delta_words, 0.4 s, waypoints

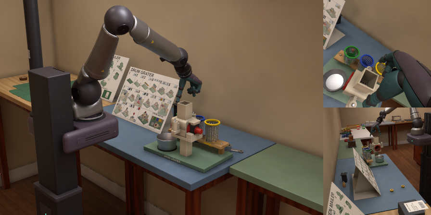R 107 583 1839, -12 99 10, 67 1 74, 70, tips 15 -11 123, 16 105 124, 5 44 79, -10 41 66, -21 39 59. Base. Camera 1759, 0 32 95, 100 0 0

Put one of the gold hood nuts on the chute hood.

R left 5 down 2 away 4 close 13t500509501i499490501m501500496l499500499 B500500500
